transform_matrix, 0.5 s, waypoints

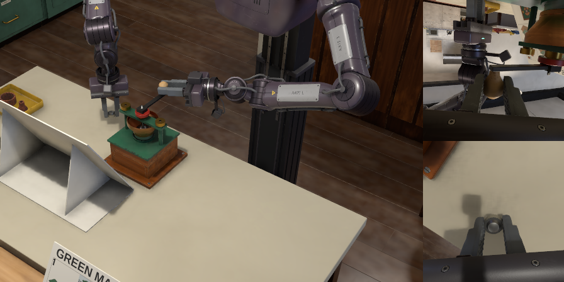R 418 -272 47, 0 0 -100, 80 -60 0, 23. L 374 -85 206, 48 -87 -12, 88 48 0, 25. Base. Camera 1402 937 1200, -60 -49 -63, -65 76 3
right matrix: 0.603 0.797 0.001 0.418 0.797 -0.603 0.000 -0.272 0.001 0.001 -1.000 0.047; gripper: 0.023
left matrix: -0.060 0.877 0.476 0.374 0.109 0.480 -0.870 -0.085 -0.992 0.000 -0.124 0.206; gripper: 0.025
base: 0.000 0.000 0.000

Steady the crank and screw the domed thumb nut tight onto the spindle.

right matrix: 0.051 0.999 -0.001 0.435 0.999 -0.051 0.000 -0.204 0.000 -0.001 -1.000 0.166; gripper: 0.014
left matrix: -0.059 0.878 0.475 0.374 0.107 0.479 -0.871 -0.085 -0.993 -0.001 -0.122 0.206; gripper: 0.016
